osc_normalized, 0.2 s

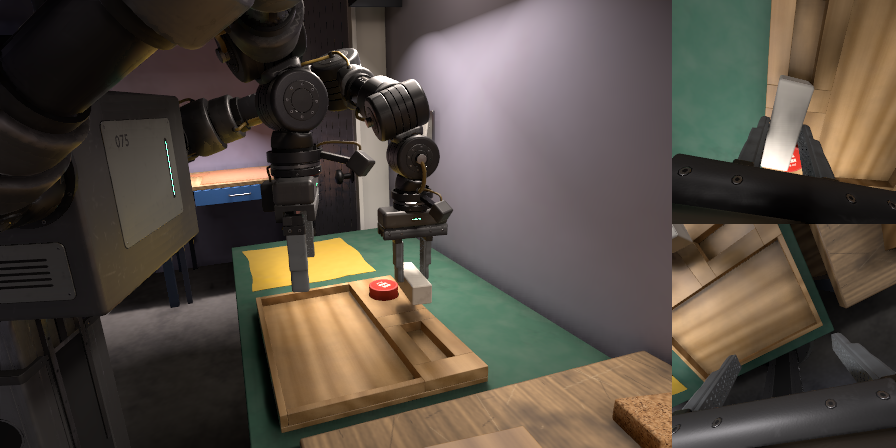R 371 -110 197, 0 0 -100, 0 -100 0, 110. L 544 57 104, -1 1 -100, -99 -15 1, 35. Base. Camera 426 -625 393, -2 96 -27, 100 0 -6

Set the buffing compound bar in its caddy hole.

[0.000, 0.000, 0.000, 0.000, 0.000, 0.000, -1.00, 0.011, -0.261, -0.037, -0.009, 0.001, 0.089, 0.55, 0.000, 0.000, 0.000]
